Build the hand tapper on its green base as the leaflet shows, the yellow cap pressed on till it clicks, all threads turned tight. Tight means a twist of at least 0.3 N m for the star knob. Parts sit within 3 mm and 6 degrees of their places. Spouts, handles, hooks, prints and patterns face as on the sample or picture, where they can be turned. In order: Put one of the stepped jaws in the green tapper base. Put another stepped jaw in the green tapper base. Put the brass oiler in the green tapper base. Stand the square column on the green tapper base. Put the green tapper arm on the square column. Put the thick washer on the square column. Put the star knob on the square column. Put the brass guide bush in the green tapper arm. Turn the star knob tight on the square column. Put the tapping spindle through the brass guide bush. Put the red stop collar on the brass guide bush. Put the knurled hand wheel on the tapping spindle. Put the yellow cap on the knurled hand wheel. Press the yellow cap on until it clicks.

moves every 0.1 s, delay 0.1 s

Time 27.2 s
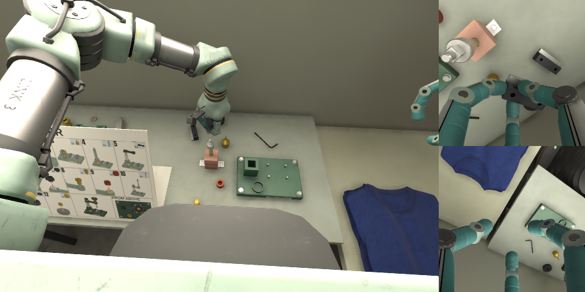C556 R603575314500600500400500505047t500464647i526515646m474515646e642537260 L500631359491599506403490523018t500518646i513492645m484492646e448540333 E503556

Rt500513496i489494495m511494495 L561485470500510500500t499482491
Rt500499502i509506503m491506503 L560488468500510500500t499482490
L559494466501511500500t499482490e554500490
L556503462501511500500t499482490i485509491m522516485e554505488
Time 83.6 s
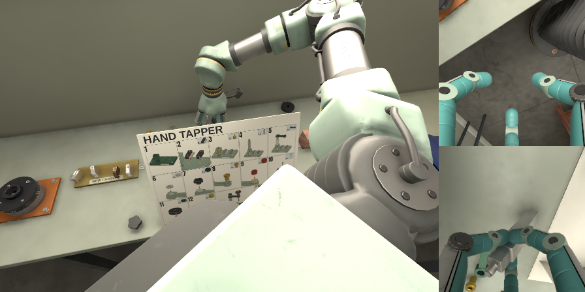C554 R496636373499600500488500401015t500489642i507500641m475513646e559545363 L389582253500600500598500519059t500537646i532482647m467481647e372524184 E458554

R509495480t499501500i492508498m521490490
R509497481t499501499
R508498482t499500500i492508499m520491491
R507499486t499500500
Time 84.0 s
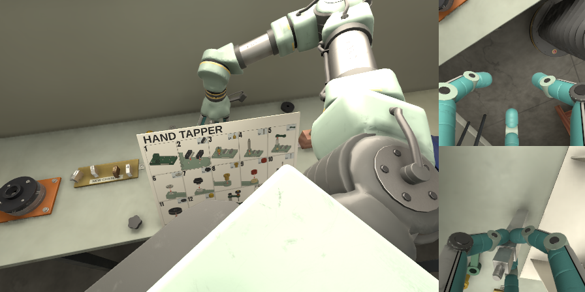C554 R499635368499600500488500401016t500488643i508501642m475513646e563544363 L389582253500600500598500519059t500537646i532482647m467481647e372524184 E458554

R505500489t499500500i492507498m519491491
hold
Rt499500500
R501500498t499500501
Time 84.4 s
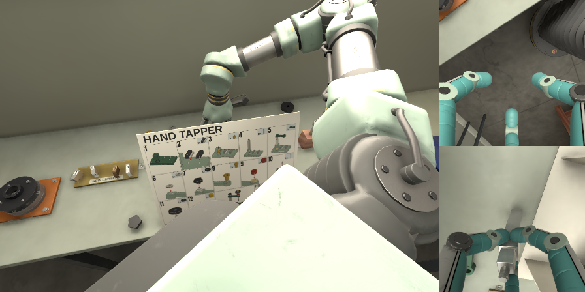C554 R500635365499600500488500401017t500487643i509501642m476514646e564545362 L389582253500600500598500519059t500537646i532482647m467481647e372524184 E458554

Rt499500501m518491492
Rt499500500
Rt499500500i492506498
R503495500t499506497i485503494m528486484
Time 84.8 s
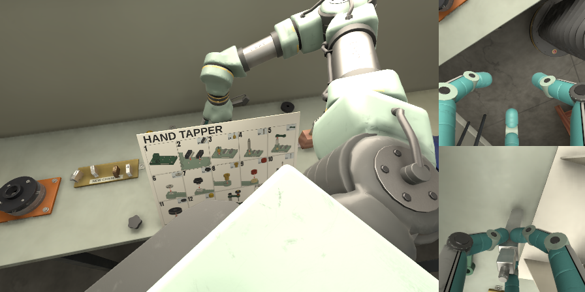C554 R500635365499600500488500401017t500487644i509501642m476514646e564545362 L389582253500600500598500519059t500537646i532482647m467481647e372524184 E458554

R506486501t499507496i484502492m529485482
R518478504500501500500t499507496i483502492m530485482e521499493
R534473510501502501500t499507496m527485484
R551475513502503501500t499506497m526485485
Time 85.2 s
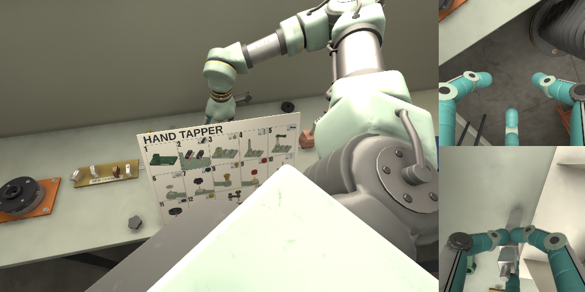C554 R505630366500600500487500401016t500488643i509501643m477515646e571544359 L389583253501600500598499519059t500537646i532482647m467481647e372524183 E458554

R561479516502503501500t499506497
R563482516502503501500t499506497
R563484517502504501500t499505498
R562486517502504501500t499505498
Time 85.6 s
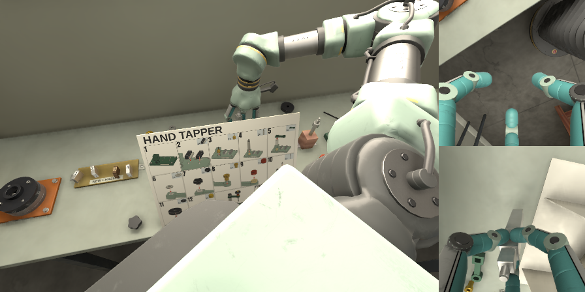C554 R525625372498600502483502401016t500488643i509501643m477515646e590547349 L389583253500600500598500519059t500537646i532482647m467481647e371524184 E458554

R562486517502504500500t499505497i483503491
R562486517501503500500t499505497
R563485517501504500500t499505497
R563485516502504501500t499505498
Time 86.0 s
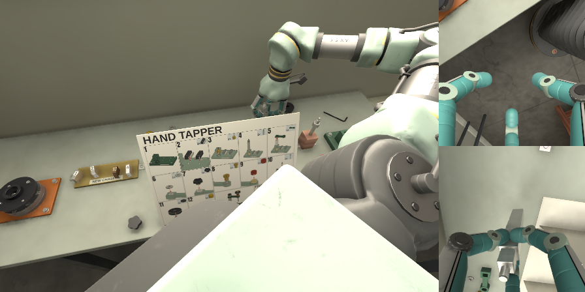C554 R546622379498600504479503402016t500488643i509501642m477515646e605553337 L389583253500600500598500519059t500537646i532482647m467481647e372524184 E458554

R563485516502504501500t499505498i483504492
R563485516502503501500t499505498
R563485517502503501500t499505497
R563485517502503501500t499505497
